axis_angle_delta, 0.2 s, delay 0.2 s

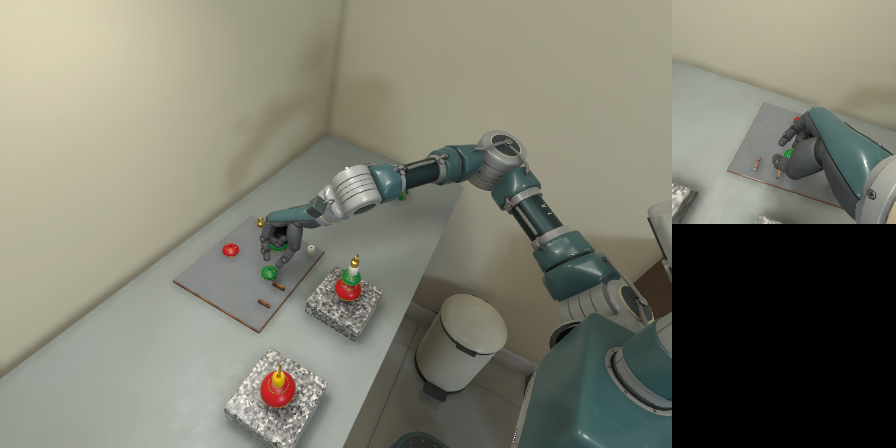R 601 30 896, -2 41 -91, 100 6 1, 6, tips 15 31 124, 16 60 125, 6 44 74, -10 40 66, -21 39 59. Camera 286 387 1429, 35 -66 -67, -81 -57 14

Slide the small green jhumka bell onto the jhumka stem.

position: -0.1 0.0 0.0; rotation: 0.11 0.92 -0.37 0.2; gripper: 0.0; thumb: 0.0 0.5 0.0; index: 0.0 -0.6 0.0; middle: 0.0 0.0 0.1; ring: 0.0 0.0 0.0; little: 0.0 0.0 0.0
